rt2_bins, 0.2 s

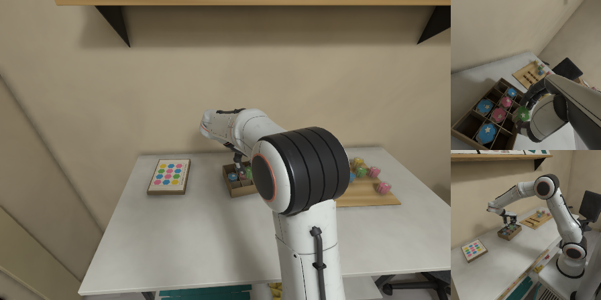R 650 18 128, 2 -6 -100, 22 -97 6, 37, tips 21 37 176, 34 95 178, 9 95 178, -15 61 79, -32 60 72. Base. Camera 29 153 699, 80 -4 -60, -5 -100 0

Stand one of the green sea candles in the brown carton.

0 127 132 123 128 128 128 214 128 128 128 128 128 128 128 128 128 128 128 128 128 128 128 128 128 128
